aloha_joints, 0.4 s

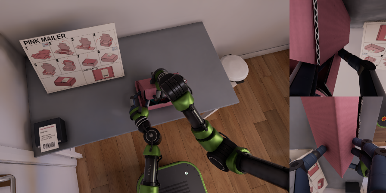R joints -30 22 102 -18 -80 -151, 593 39 916, 11 10 -99, -99 2 -11, 53, tips 0 -33 145, 12 38 147, -12 36 147. L joints -20 -10 101 -76 -41 -24, 609 100 849, 91 -34 -25, 37 93 8, 0, tips 0 7 144, 12 -6 145, -12 -6 146. Torso joints 563. Base. Camera 269 222 1770, 32 -14 -94, -27 -96 5
[-0.357, -0.166, 1.762, -1.330, -0.720, -0.419, 0.00, 0.000, 0.007, 0.144, 0.012, -0.006, 0.145, -0.012, -0.006, 0.146, -0.521, 0.378, 1.785, -0.315, -1.402, -2.643, 0.42, 0.000, -0.033, 0.145, 0.012, 0.038, 0.147, -0.012, 0.036, 0.147, 0.563, 0.000, 0.000, 0.000]

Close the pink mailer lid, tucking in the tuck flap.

[-0.357, -0.169, 1.766, -1.332, -0.716, -0.419, 0.00, 0.000, -0.010, 0.135, 0.012, 0.019, 0.129, -0.012, 0.008, 0.138, -0.493, 0.418, 1.693, -0.305, -1.338, -2.646, 0.36, 0.000, -0.031, 0.145, 0.012, 0.033, 0.146, -0.012, 0.031, 0.147, 0.563, 0.000, 0.000, 0.000]
